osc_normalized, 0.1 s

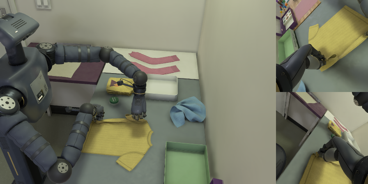R 337 88 33, 0 15 -99, 1 99 15, 0, tips 12 42 124, 22 49 125, 2 53 126, -13 47 122, -28 49 109. L 566 92 74, 0 28 -96, 0 96 28, 0, tips 16 -41 125, 23 -54 127, 5 -50 126, -12 -47 122, -28 -49 109. Base. Camera 686 -963 1042, -8 79 -60, 99 11 1

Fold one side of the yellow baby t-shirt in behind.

[0.001, -0.018, 0.003, 0.018, 0.000, 0.000, 1.00, 0.000, 0.000, 0.000, 0.000, 0.000, 0.000, 0.000, 0.000, 0.000, 0.000, 0.000, 0.000, 0.000, 0.000, 0.000, 0.000, -0.065, -0.003, 0.044, 0.000, 0.000, 1.00, 0.000, 0.000, 0.000, 0.000, 0.000, 0.000, 0.000, 0.000, 0.000, 0.000, 0.000, 0.000, 0.000, 0.000, 0.000, 0.000, 0.000, 0.000]
